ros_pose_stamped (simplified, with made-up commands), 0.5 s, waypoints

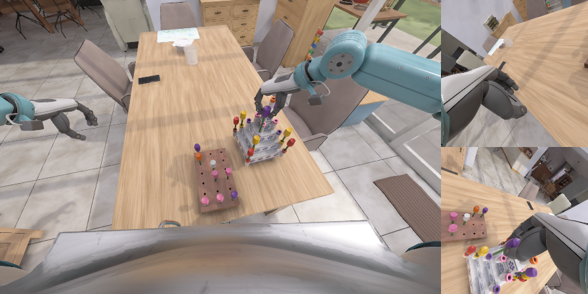R 463 -164 329, -1 -1 -100, 60 80 -1, 20, tips 16 29 125, 20 64 126, 3 64 126. L 419 401 319, 0 0 -100, -99 10 0, 41, tips 15 -19 124, 21 -75 126, 4 -75 125. Base. Head -2 57. Camera 112 -3 672, 54 -2 -84, -4 -100 0
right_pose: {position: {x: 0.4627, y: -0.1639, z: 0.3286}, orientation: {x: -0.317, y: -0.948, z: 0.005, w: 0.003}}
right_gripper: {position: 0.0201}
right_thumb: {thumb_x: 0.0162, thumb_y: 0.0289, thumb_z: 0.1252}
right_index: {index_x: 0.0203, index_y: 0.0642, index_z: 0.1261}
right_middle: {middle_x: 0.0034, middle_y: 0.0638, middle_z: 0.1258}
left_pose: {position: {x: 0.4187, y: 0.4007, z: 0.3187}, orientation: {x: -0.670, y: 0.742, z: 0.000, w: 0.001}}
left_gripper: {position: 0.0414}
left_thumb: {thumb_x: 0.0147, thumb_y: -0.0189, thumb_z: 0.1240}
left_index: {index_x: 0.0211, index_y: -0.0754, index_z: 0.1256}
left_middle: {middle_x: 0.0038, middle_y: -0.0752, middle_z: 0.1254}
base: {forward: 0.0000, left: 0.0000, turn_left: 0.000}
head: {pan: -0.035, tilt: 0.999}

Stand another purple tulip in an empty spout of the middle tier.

right_pose: {position: {x: 0.4624, y: -0.1660, z: 0.3191}, orientation: {x: -0.317, y: -0.948, z: 0.006, w: 0.003}}
right_gripper: {position: 0.0052}
right_thumb: {thumb_x: 0.0162, thumb_y: 0.0420, thumb_z: 0.1220}
right_index: {index_x: 0.0200, index_y: 0.0572, index_z: 0.1243}
right_middle: {middle_x: 0.0041, middle_y: 0.0585, middle_z: 0.1238}
left_pose: {position: {x: 0.4188, y: 0.4008, z: 0.3186}, orientation: {x: -0.670, y: 0.742, z: 0.000, w: 0.001}}
left_gripper: {position: 0.0419}
left_thumb: {thumb_x: 0.0148, thumb_y: -0.0187, thumb_z: 0.1240}
left_index: {index_x: 0.0210, index_y: -0.0760, index_z: 0.1255}
left_middle: {middle_x: 0.0038, middle_y: -0.0759, middle_z: 0.1253}
base: {forward: -0.0001, left: 0.0002, turn_left: 0.000}
